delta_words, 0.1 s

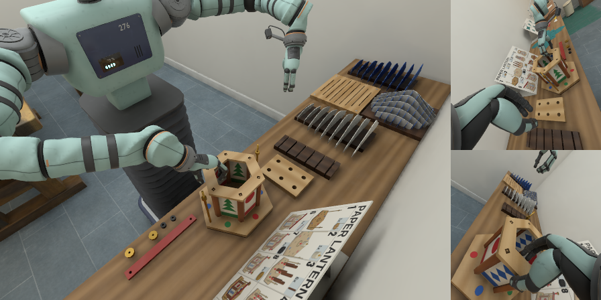R -77 516 367, 2 100 -2, 97 -2 25, 42, tips 12 12 104, 20 67 106, 5 66 105. L 168 398 627, 0 100 0, 9 0 100, 13, tips 13 -27 104, 18 -52 106, 4 -52 105. Base. Camera 689, -5 74 67, 100 7 0

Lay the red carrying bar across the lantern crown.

R up 6 tipaway 0 open 1t500500500i500500500m500500500 L right 0 close 1t500501500i500500500m500500500
